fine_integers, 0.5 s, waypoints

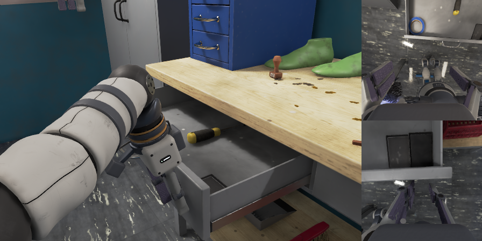R 374 -345 801, 26 -3 -97, -12 -99 0, 34. L 383 135 1110, 0 0 -100, 0 -100 0, 120. Camera 154 -715 1152, 50 76 -41, 83 -56 -5
37354,-34478,80086,30956,-1828,4054,3449,38295,13544,111038,31398,15,44,12000

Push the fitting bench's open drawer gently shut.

44257,-34975,79303,30146,-1945,7430,3455,38307,13533,111031,31396,13,34,12000
